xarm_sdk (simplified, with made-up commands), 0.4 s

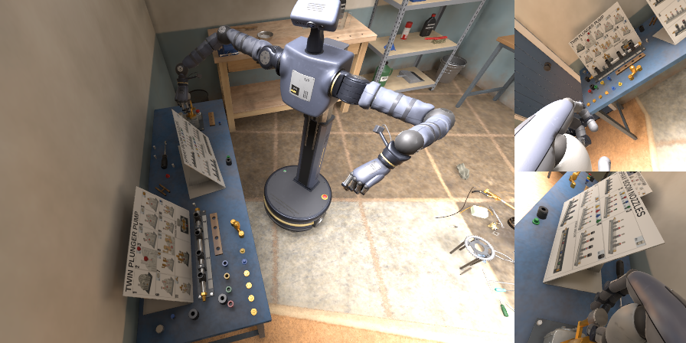R 395 -602 965, -1 0 -100, 78 62 0, 17, tips 15 31 124, 24 61 125, 6 64 125, -10 42 56, -22 41 51. L 419 460 1154, 0 0 -100, -88 48 0, 23, tips 17 -21 106, 16 -73 108, 6 -44 74, -10 -40 66, -21 -39 60. Base. Camera 998 563 1860, -45 -45 -77, -68 73 -4
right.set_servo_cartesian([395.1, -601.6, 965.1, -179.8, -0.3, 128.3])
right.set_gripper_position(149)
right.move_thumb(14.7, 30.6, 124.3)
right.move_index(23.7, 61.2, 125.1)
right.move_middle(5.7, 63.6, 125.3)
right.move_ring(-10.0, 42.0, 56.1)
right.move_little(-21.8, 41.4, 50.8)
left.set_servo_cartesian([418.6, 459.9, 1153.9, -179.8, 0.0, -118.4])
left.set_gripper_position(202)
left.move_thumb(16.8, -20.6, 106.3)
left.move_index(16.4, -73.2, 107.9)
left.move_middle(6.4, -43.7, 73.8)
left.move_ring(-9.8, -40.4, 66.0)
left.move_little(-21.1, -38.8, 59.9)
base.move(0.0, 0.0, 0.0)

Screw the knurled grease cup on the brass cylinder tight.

right.set_servo_cartesian([395.0, -602.9, 965.0, -180.3, 0.1, 110.7])
right.set_gripper_position(21)
right.move_thumb(16.9, 51.2, 117.3)
right.move_index(21.9, 50.9, 121.6)
right.move_middle(5.8, 53.3, 121.5)
right.move_ring(-10.6, 42.4, 55.6)
right.move_little(-21.3, 41.0, 51.5)
left.set_servo_cartesian([419.0, 460.0, 1153.7, -179.8, 0.0, -118.4])
left.set_gripper_position(203)
left.move_thumb(16.9, -20.7, 106.3)
left.move_index(16.3, -72.7, 107.6)
left.move_ring(-9.8, -40.4, 65.7)
left.move_little(-20.9, -38.7, 59.9)
base.move(-0.1, 0.0, 0.0)
